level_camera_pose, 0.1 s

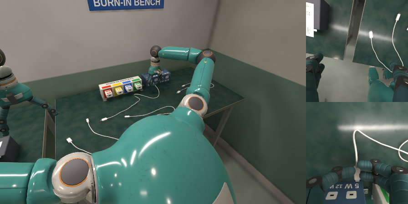R 18 528 871, -2 100 -2, -86 -3 -50, 4, tips 0 -11 130, 12 8 130, -12 11 131. L -429 376 362, 0 100 0, 79 0 61, 126, tips 0 75 145, 12 -74 147, -12 -74 147. Base. Camera 600, 1 62 79, 100 -2 0
R505632468498600498414497450004t500500500i500500500m500500500 L393594341500600500579500561126t500500500i500500500m500500500 B500500500

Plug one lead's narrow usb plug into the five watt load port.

R503637478497600499413497450000t500514490i500490494m500488493
